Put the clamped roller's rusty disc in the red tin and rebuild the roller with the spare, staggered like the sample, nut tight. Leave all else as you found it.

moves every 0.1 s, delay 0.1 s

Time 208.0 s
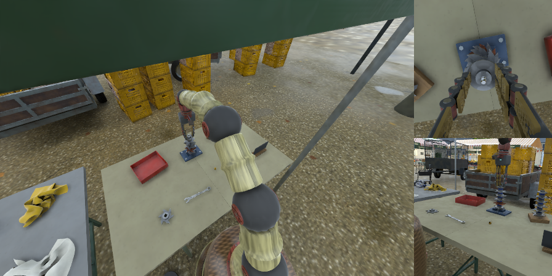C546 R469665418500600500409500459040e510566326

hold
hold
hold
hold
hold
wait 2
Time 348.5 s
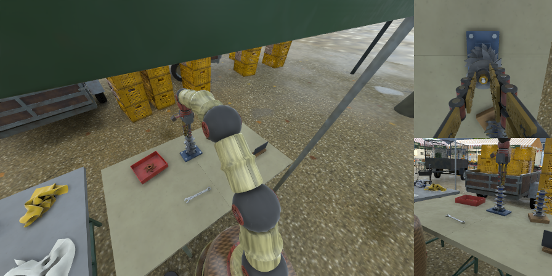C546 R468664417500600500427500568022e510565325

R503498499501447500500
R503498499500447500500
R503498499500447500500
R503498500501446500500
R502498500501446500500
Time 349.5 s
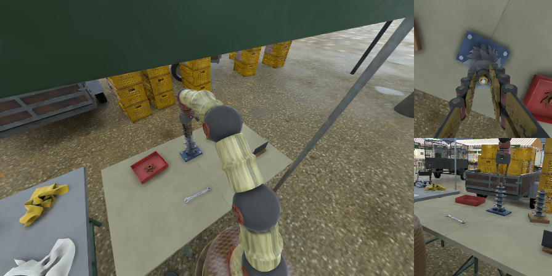C546 R470663418500600500469500405022e511565326

R501498500501447500500
R501498500501447500500
R500498500500446500500
R500499500500446500500
R500499500501447500500
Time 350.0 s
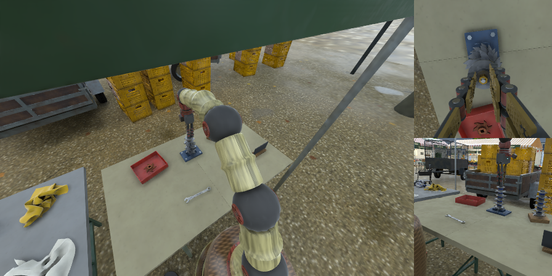C546 R469663419500600500564500424022e510566326

R500498499501447500500
R500498498500459500500
R501498499500480500500
hold
hold
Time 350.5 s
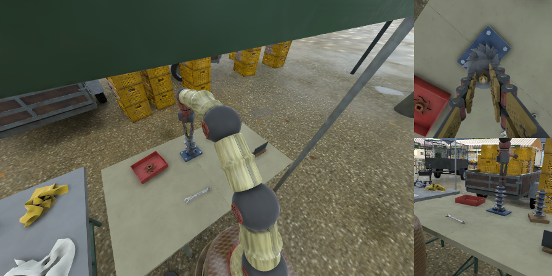C546 R469663419500600500598500481022e510566326

hold
R501498499500500500478
hold
hold
hold
hold
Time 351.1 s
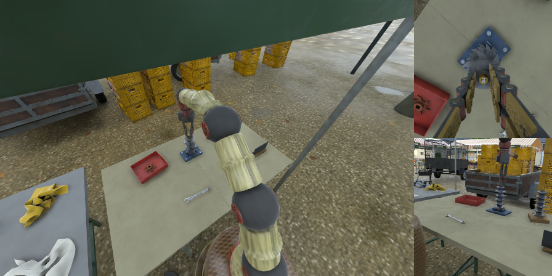C546 R469663419500600500598500481018e510566326

hold
R501498499
hold
hold
hold
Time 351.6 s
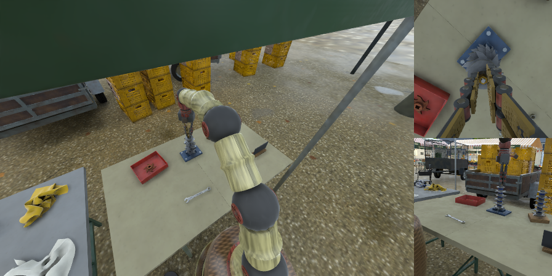C546 R469663419500600500598500481012e510566326

R501498499500512501500
R502498499500533501500
R502498499500547501500
R502498499500552500500
R502498498500553500500
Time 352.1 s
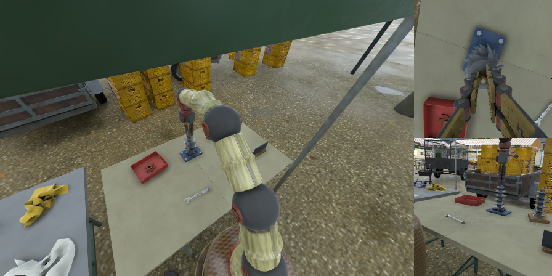C546 R469664419500600500569500428012e510566326

R502498498500552501500
R502498498500552501500
R502498498499553501500
R502498498499553501500
R501498498500552501500
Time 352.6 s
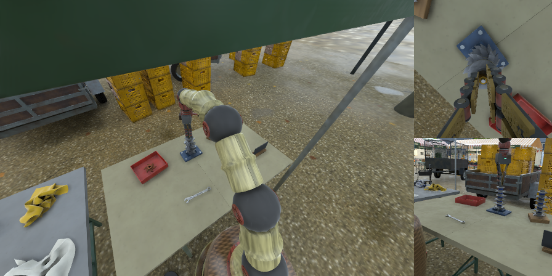C546 R470664418500600500477500403012e511565325

R501498498500552500500
R501498498499553500500
R501498498499553501500
R501498499500552501500
R501498499500552501500
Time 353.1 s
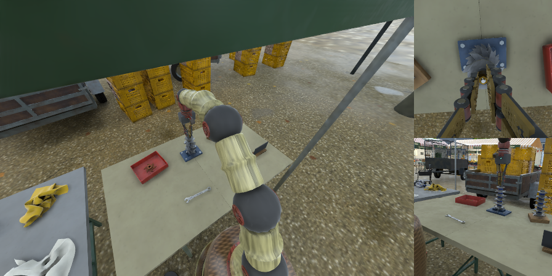C546 R469664418500600500406500466012e511565325

R501498499499553501500
R501498499499553501500
R501498499500552500500
R501498499500552500500
R501498499500553500500
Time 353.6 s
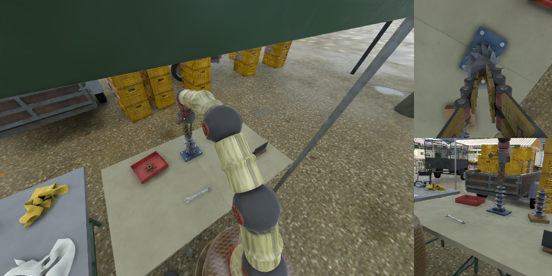C546 R469664417500600500419500559012e511565325

R501498499500545500500
R501498499500530501500
R502498499500519501500
R502498499500516500500
R502498499500516500500
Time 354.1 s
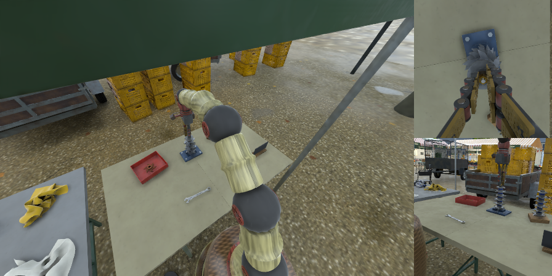C546 R468664418499600500463499593012e510565325

R502498499500517500500
R502498499499517500500
R502498499499516500500
R502498499500517500500
R501498499500517500500
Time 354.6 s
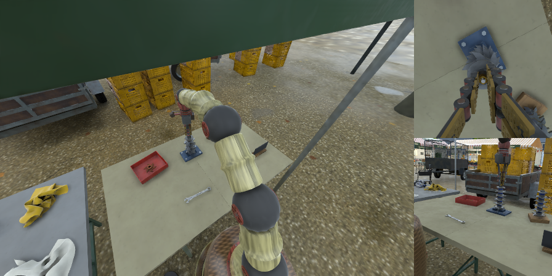C546 R468664418500600500492500600013e510565325

R501498499500517500500
R501498499500517500500
R501498499500517500500
R501498499500517500500
R501498499500513501500
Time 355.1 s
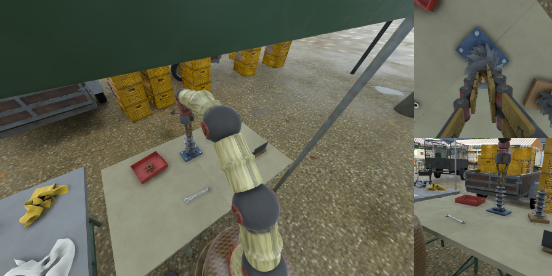C546 R468664418500600500523500597012e510565326

hold
hold
R499498500500500500511
hold
hold
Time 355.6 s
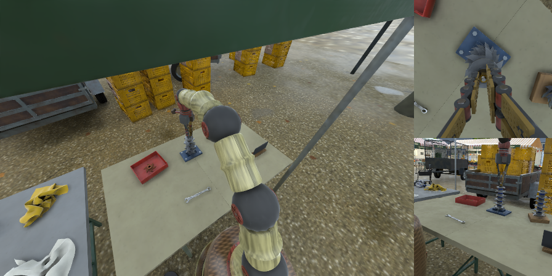C546 R468664418500600499528500596012e509566326

hold
hold
hold
R502496499500500501528
R502486498
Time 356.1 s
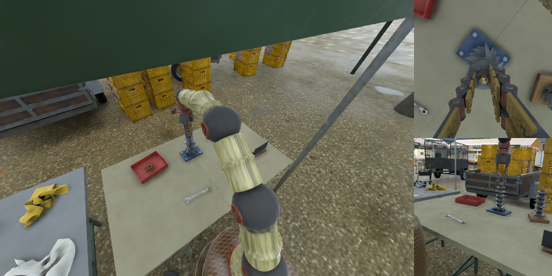C546 R468663418499600500528500596026e510565326

R502476495501498500500
R504471481501494500500
R506474463500491500500
R508483451500490500500
R508492447500491500500
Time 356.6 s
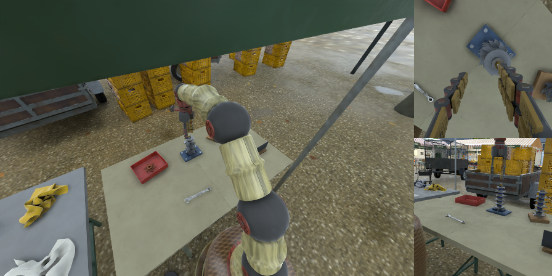C546 R470652405499600501517499599051e514554312

R508498446499491499500
R508499446499491499500
R507500446499491500500
R508502445499491500500
R508505445499491500500
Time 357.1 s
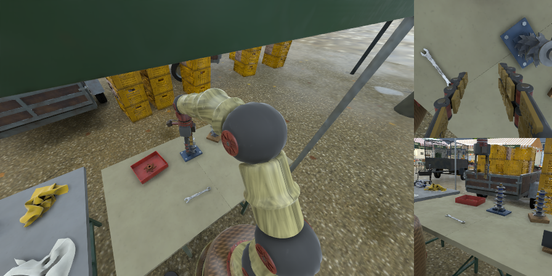C546 R474653376500600501500499600051e521543291

R508509447499490500500
R507515449499489500500
R507521451499489500500
R507528455499488500500
R506534460499488500500
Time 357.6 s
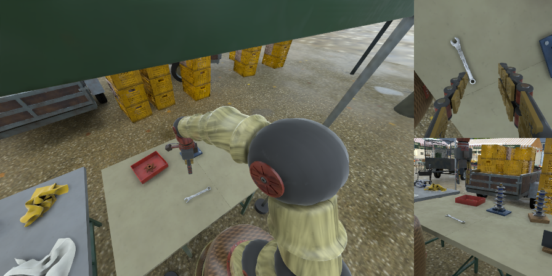C545 R477663349500600501479499598051e528539275

R505541467499488500500
R504545475499489500500
R503546483499490500500
R502545488500491500500
R502539493500493501500
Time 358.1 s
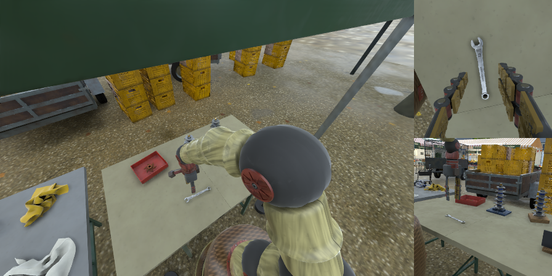C545 R478688337500600500459500591051e523544280

R502530497500495501500
R502521498
R501514499501499500500
R501506499
hold
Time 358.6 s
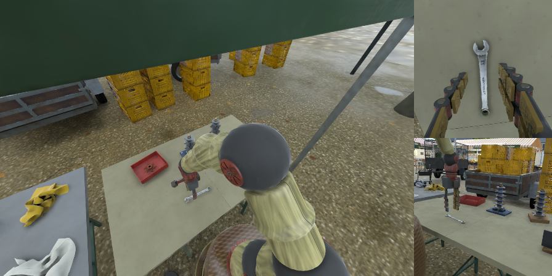C545 R479700336500600500455500589051e518548285

hold
hold
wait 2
R501499500
R500499500
hold
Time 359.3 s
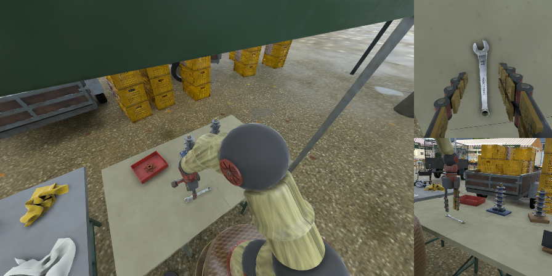C545 R478700336500600500455500589051e518548286

R501498500
hold
hold
R503506500500500501478
R505513501
R506517501500500500500
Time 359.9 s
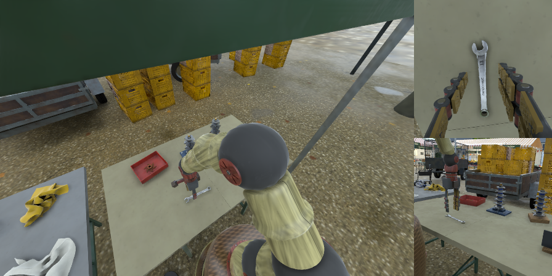C545 R479702336499600500455500589051e517549288

R505516501
R504513500
R502509500
R502508499
R502507499
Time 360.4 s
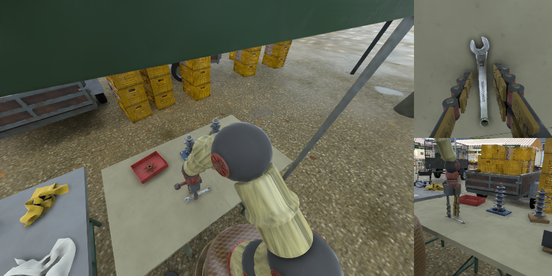C545 R480710337500600500455500589028e514553292

hold
R500500500
R500500500500500500471
hold
hold
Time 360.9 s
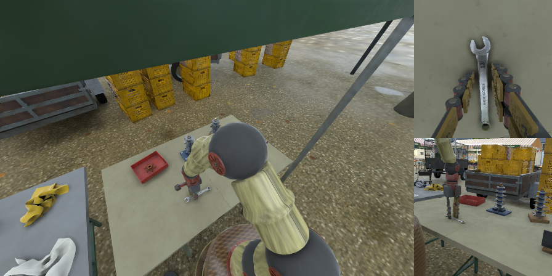C545 R480711337500600500455501589029e513553293

hold
hold
hold
hold
hold
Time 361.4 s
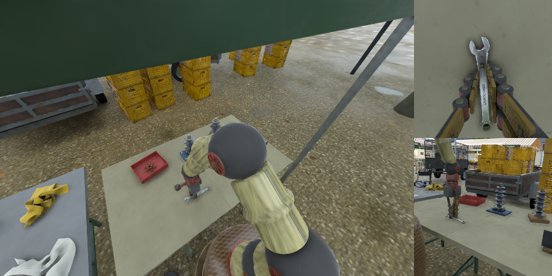C545 R480711337500600500455500589014e513554293

hold
hold
hold
hold
R501488499
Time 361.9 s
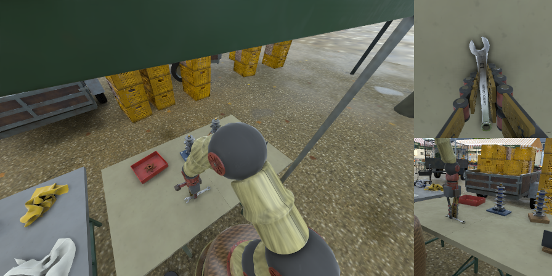C545 R480711337500600500455500589014e514554293

R501476499
R501461500500499501500
R502453501500497500500
R501448504500496500500
R501447507500495499500
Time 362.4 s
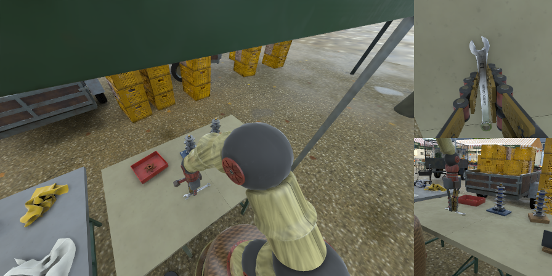C545 R480694337499600500453499588014e522545281

R501448512500494499500
R500449517499494500500
R500452523499494500500
R500455529500494499500
R500461535500493499500
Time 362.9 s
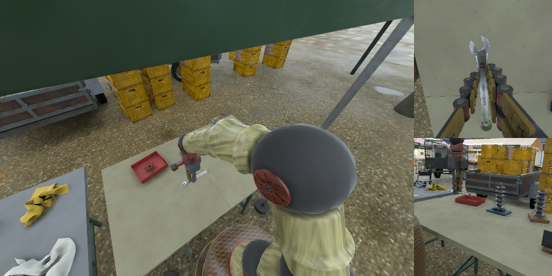C545 R480668347499600500443500582014e528539276

R500467540500493500500
R500474545501494500500
R501479547501495500500
R500485548501495500500
R500489549501494500500
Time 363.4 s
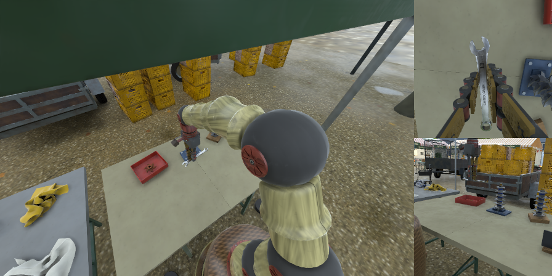C545 R480653370499600499434500575014e524541288

R500493550501495500500
R500496551501495500500
R500498551501495500500
R500499550501496500500
R500499550502496500500
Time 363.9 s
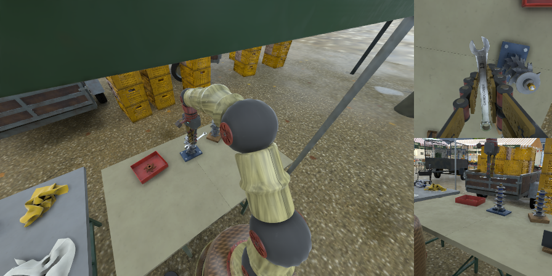C546 R479651398500600499427501569014e518551309

R500498550502495500500
R500498550501495501500
R500501549501496501500
R500506545501496500500
R500512538501495500500
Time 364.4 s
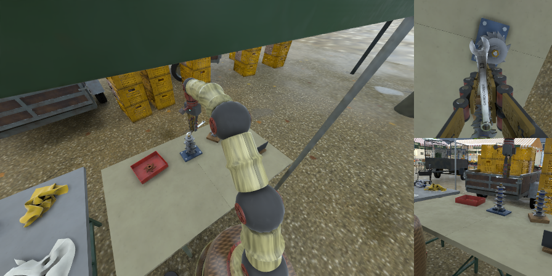C546 R478652425500600499422500562014e514567330

R500519523
R501522508502498500500
R501518500
R500511497
R501505498
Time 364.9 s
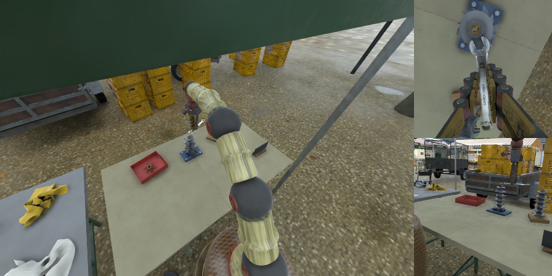C546 R478662434500600500419500558014e513574336

hold
hold
R501498499
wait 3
R501498498
hold
hold
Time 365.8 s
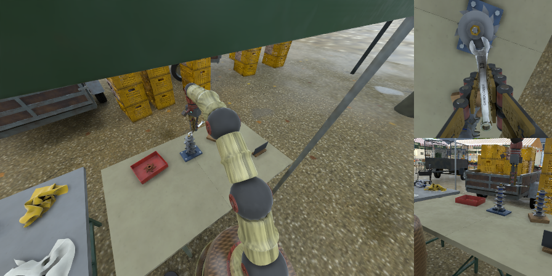C546 R478664434500600500419500558014e513574336

hold
R500497496500501500500
R499497492500502500500
R499497491500502500500
R499497492
R499498493
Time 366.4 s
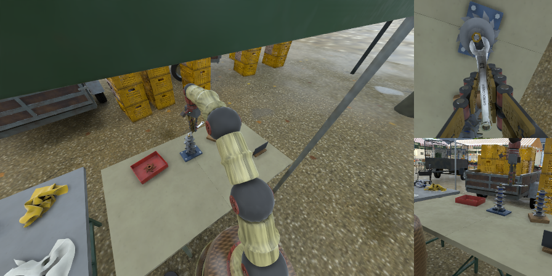C546 R477663431500600500420500560014e513572334

R500498494
R502498495500504501500
R504498495500508501500
R505498496500510500500
R505498496500510500500
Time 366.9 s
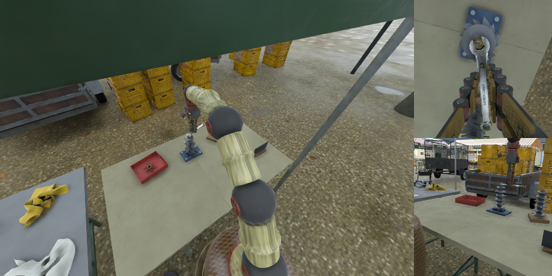C546 R477663429500600500426499567014e513570332

R505498496499510500500
R505498495499511500500
R505498495499511500500
R505498495500510501500
R503498497500505500500
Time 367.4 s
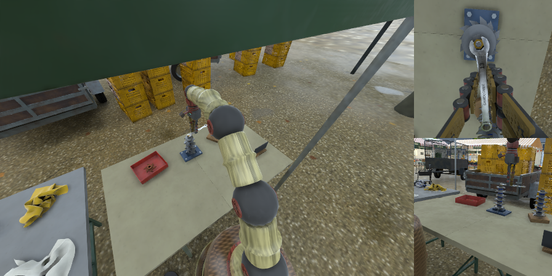C546 R479663427500600501439499579014e514568330

R501498499499499500500
hold
hold
hold
R504498503
R507498507
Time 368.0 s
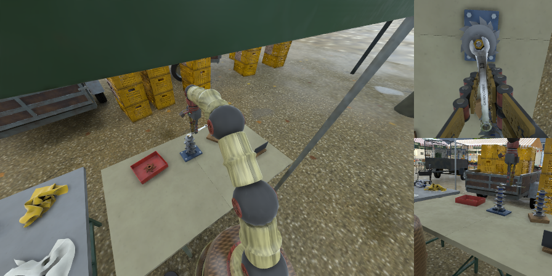C546 R479663427500600500438500579014e514569331

R510495511
R510490511
R507476503
R503466491501501500500
R500467472
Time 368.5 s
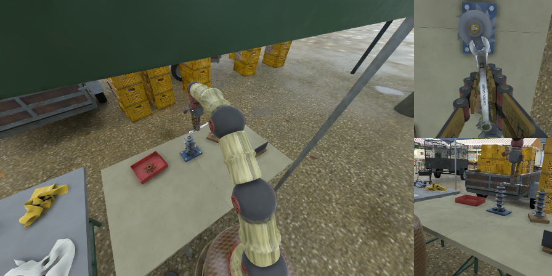C546 R482657431499600499438500579014e516568330

R500479456500502500500
R501490449500503500500
R500496447
R500499447499502500500
R500498447498502500500
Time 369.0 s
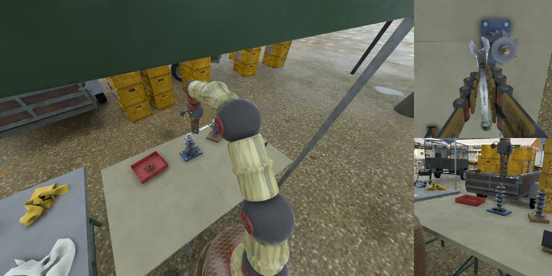C546 R482650407500600501441499581014e520551310

R500498447498502500500
R501498447499502500500
R500500446499502500500
R500502447499503500500
R500507448499503500500
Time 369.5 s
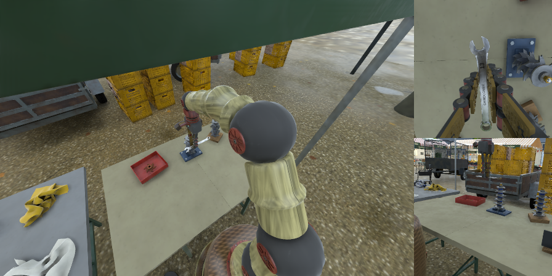C545 R481651378500600501445499583014e525541289

R500512449499502500500
R500519451499502500500
R500524454499503500500
R501531459499503501500
R501536465499503501500
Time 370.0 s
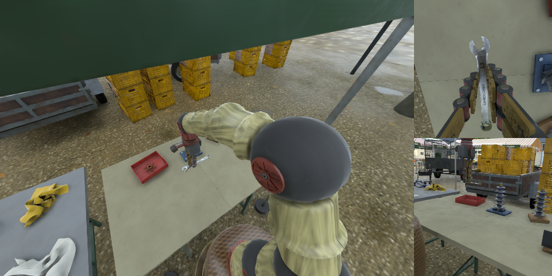C545 R481661353500600501449500586014e529539276

R500541470499503500500
R500545475500503500500
R500548481500503501500
R501548486500503501500
R502546490
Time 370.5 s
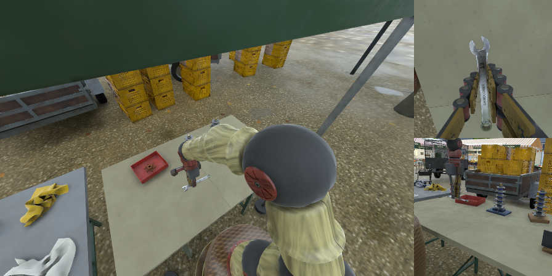C545 R480686339500600500454500589014e523544281

R501542494501502500500
R501534496
R501527498500501501500
R501519499
R502513499
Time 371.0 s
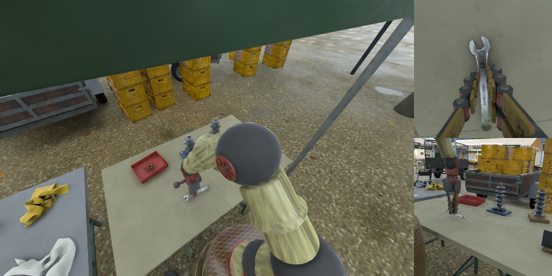C545 R480707336500600499456500590014e515552290

R501508499
R501507499500500500510
hold
hold
R501498500
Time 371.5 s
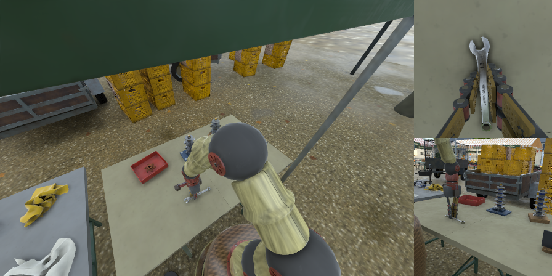C545 R480711336500600499456500590016e514553292

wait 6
R501499500
hold
hold
R501487500
R501474500501500500521
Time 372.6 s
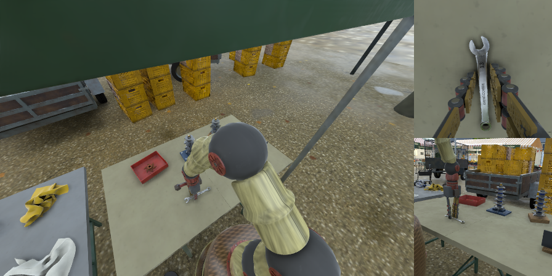C545 R480709337500600499456500590024e515552291

R502460499
R502451498
R501447500
R501451500
R501458500
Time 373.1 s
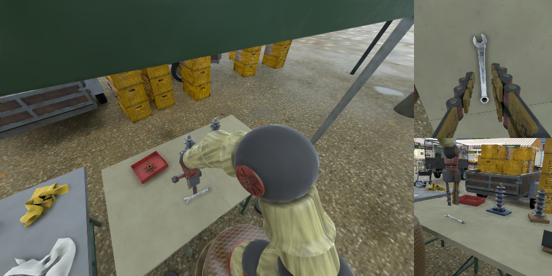C545 R480685337499600501456499590035e525542277

R500466499
R500475499499500500500
R501483499
R502491500
hold
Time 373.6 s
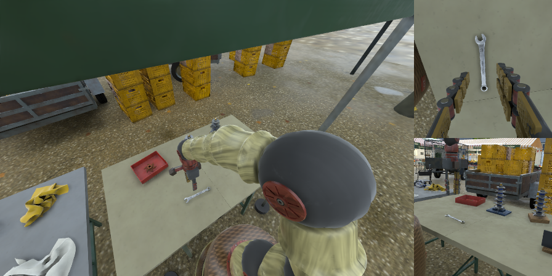C545 R480674337499600500456500590045e529539271

R501499499
hold
hold
hold
hold
